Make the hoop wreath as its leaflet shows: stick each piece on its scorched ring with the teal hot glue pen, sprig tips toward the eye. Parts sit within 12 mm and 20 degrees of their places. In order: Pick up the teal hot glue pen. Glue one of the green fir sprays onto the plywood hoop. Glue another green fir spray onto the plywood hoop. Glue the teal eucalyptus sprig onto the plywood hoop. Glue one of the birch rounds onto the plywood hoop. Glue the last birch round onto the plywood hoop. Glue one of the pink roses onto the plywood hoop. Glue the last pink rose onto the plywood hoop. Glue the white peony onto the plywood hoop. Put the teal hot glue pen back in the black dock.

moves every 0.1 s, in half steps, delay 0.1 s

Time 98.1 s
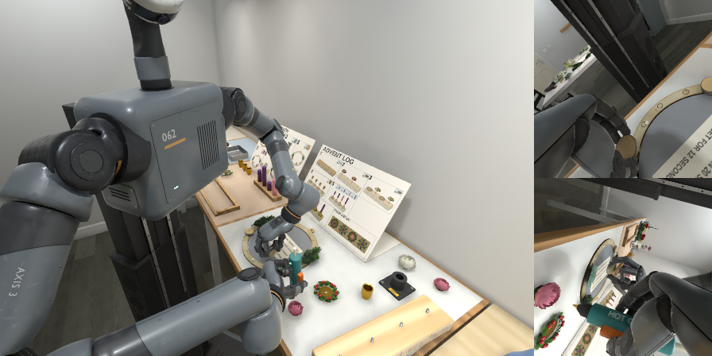C528 R518630368576539553443500582033t516519624i526569625m506568625r487542560e421584286 L500650413500600500595500530030t516479623i525431625m506432625r487458562e502577499

L450542510499508502500
R500500500 L476542505
L493536502
L500522500
hold
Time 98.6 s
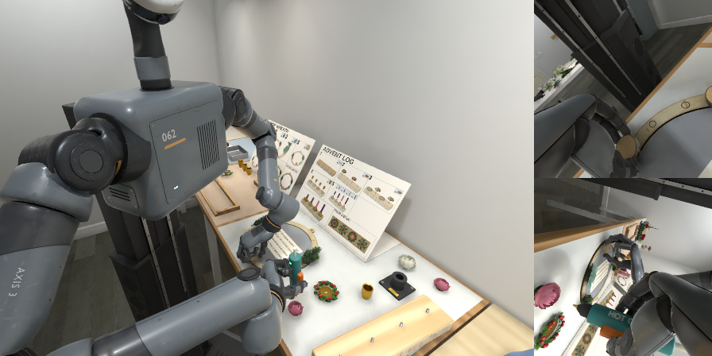C528 R518630368576539553443500582033t516519624i526569625m506568625r487542560e421584286 L488660416499600500597501525030t516479623i525431625m506432625r487458562e497580499

hold
R499498502 Lt501496500i500502500
R500498503 Lt500499500i500501500m500501500
R500498503 Lt500501500i500499500m500499500
R500498503 Lt500501500i500499500m500498500
R500496503 Lt500502500i500498500m500498500
